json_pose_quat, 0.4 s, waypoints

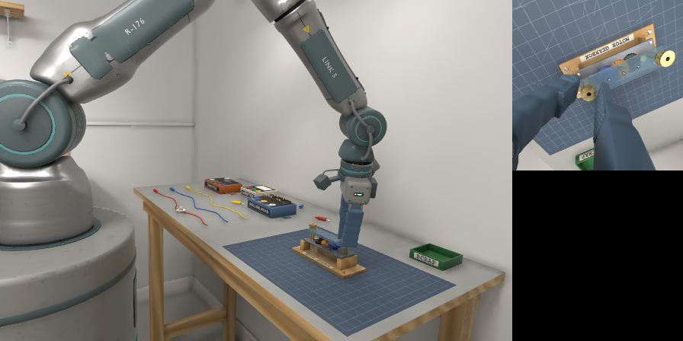R 601 -123 75, 9 15 -99, 59 79 17, 25. Base. Camera 35 -644 344, 52 84 -17, 85 -52 4
{"arm": {"position": [0.601, -0.123, 0.075], "rotation": [0.020, 0.314, 0.946, 0.084], "gripper": 0.025}, "base": [0.000, 0.000, 0.000]}

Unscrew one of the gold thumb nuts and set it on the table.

{"arm": {"position": [0.605, -0.132, 0.076], "rotation": [0.058, 0.703, 0.706, 0.061]}}
